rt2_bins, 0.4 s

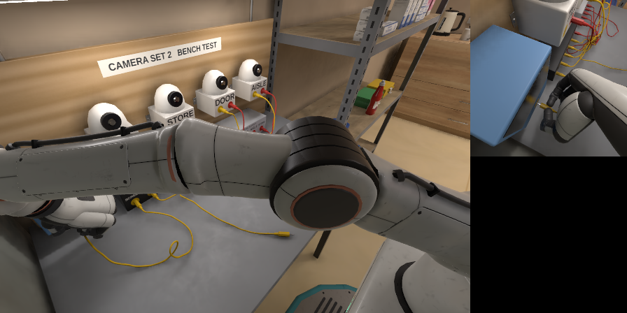R 733 448 873, 35 37 -86, 6 -93 -37, 0, tips 25 54 154, 26 80 156, 9 64 89, -14 61 79, -31 59 72. Base. Camera 240 401 1344, 55 -55 -63, -71 -71 0

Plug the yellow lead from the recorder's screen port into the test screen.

0 129 129 130 128 127 121 255 129 127 128 128 128 128 128 128 128 128 128 128 128 128 128 128 128 128
